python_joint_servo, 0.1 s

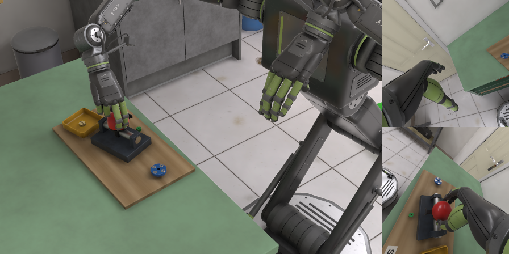R joints 109 59 -120 86 -45 56 115, 498 -281 925, 0 0 -100, 27 96 0, 51, tips 16 14 124, 24 80 125, 5 79 126, -10 43 56, -22 42 51. L joints 125 54 -76 122 95 -101 68, 379 189 1184, 0 0 -100, -100 0 0, 96, tips 15 12 123, 21 -106 124, 4 -106 125, -13 -107 122, -28 -104 102. Torso joints 382. Base. Camera 1082 761 1847, -48 -60 -63, -76 65 -3
right.servo_j([1.895, 1.026, -2.103, 1.505, -0.788, 0.979, 2.002])
right.gripper.move(0.051)
right.move_thumb(0.016, 0.014, 0.124)
right.move_index(0.024, 0.080, 0.125)
right.move_middle(0.005, 0.079, 0.126)
right.move_ring(-0.010, 0.043, 0.056)
right.move_little(-0.022, 0.042, 0.051)
left.servo_j([2.178, 0.939, -1.334, 2.122, 1.657, -1.755, 1.189])
left.gripper.move(0.096)
left.move_thumb(0.015, 0.012, 0.123)
left.move_index(0.021, -0.106, 0.124)
left.move_middle(0.004, -0.106, 0.125)
left.move_ring(-0.013, -0.107, 0.122)
left.move_little(-0.028, -0.104, 0.102)
torso.move(0.382)
base.move(0.000, 0.000, 0.000)

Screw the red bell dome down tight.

right.servo_j([1.897, 1.033, -2.102, 1.512, -0.790, 0.976, 1.999])
right.gripper.move(0.036)
right.move_thumb(0.016, 0.019, 0.124)
right.move_index(0.024, 0.077, 0.125)
right.move_middle(0.005, 0.076, 0.126)
right.move_ring(-0.010, 0.043, 0.055)
right.move_little(-0.021, 0.041, 0.052)
left.servo_j([2.179, 0.939, -1.334, 2.123, 1.658, -1.756, 1.190])
